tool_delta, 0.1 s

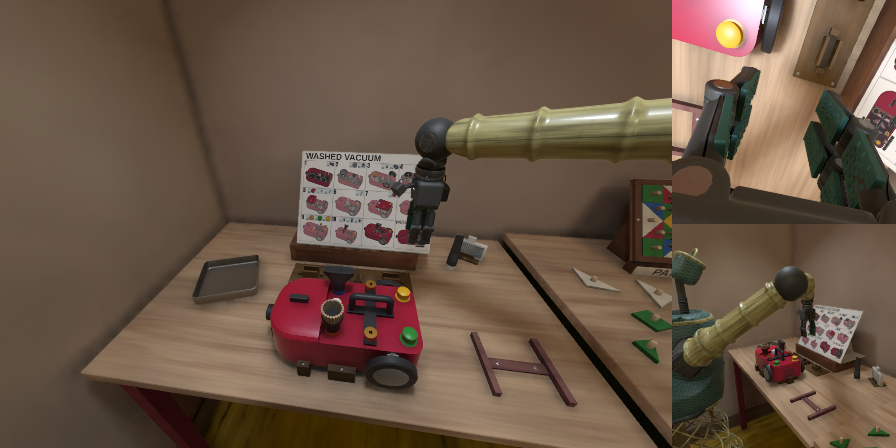R 215 341 525, 1 100 1, 13 -1 99, 51. Base. Camera 624, 0 52 85, 100 0 0

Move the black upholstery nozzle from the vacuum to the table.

R547480512500501500500 B500500500
